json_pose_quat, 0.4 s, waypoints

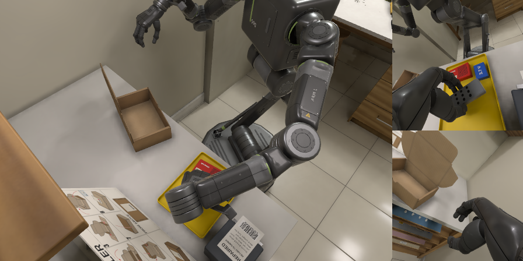R 443 -217 1005, 19 8 -98, 93 30 21, 41, tips 15 19 124, 24 75 125, 6 75 125, -10 40 66, -21 39 59. L 449 437 912, 0 0 -100, 60 80 0, 31, tips 15 -22 124, 24 -68 125, 6 -68 126, -10 -42 57, -22 -42 51. Base. Camera 572 712 1664, -20 -55 -81, -94 33 1
{"right": {"position": [0.443, -0.217, 1.005], "rotation": [0.055, 0.585, 0.804, 0.090], "gripper": 0.041, "thumb": [0.015, 0.019, 0.124], "index": [0.024, 0.075, 0.125], "middle": [0.006, 0.075, 0.125], "ring": [-0.010, 0.040, 0.066], "little": [-0.021, 0.039, 0.059]}, "left": {"position": [0.449, 0.437, 0.912], "rotation": [0.002, 0.314, 0.949, 0.002], "gripper": 0.031, "thumb": [0.015, -0.022, 0.124], "index": [0.024, -0.068, 0.125], "middle": [0.006, -0.068, 0.126], "ring": [-0.010, -0.042, 0.057], "little": [-0.022, -0.042, 0.051]}, "base": [0.000, 0.000, 0.000]}

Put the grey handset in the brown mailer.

{"right": {"ring": [-0.010, 0.040, 0.065]}, "left": {"position": [0.450, 0.433, 0.929], "rotation": [0.001, 0.310, 0.951, 0.001], "gripper": 0.016, "thumb": [0.017, -0.043, 0.119], "index": [0.023, -0.058, 0.122], "middle": [0.006, -0.058, 0.122], "ring": [-0.011, -0.042, 0.056], "little": [-0.021, -0.041, 0.051]}}
